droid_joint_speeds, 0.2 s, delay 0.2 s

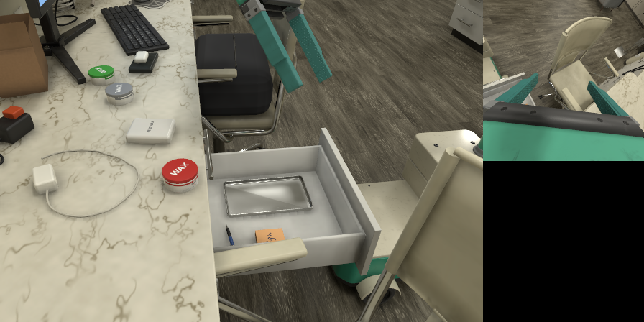R joints 30 72 -87 119 -77 65 -64, 392 368 557, -39 59 -71, 60 74 29, 128. Camera 573 919 837, -10 -78 -62, -99 13 0

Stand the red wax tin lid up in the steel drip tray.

[-0.04, -0.07, 0.08, -0.03, -0.17, 0.08, 0.21, 0.00]
